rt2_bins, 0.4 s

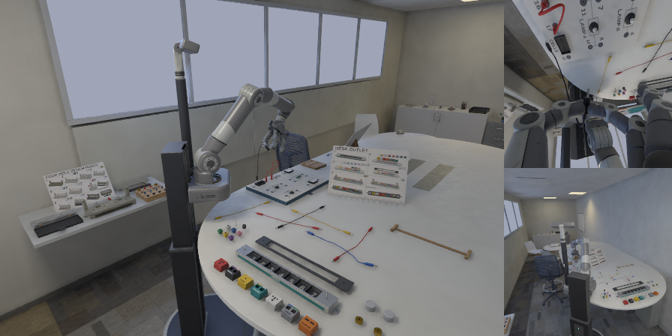R 398 284 277, -45 -40 -80, 48 -86 16, 3, tips 0 -17 161, 30 94 176, 0 9 161, -30 95 176. Base. Camera 197 -1453 798, 5 94 -35, 100 -7 -2

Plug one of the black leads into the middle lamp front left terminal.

0 84 86 135 128 128 142 255 128 128 128 128 128 128 128 128 128 128 128 128 128 128 128
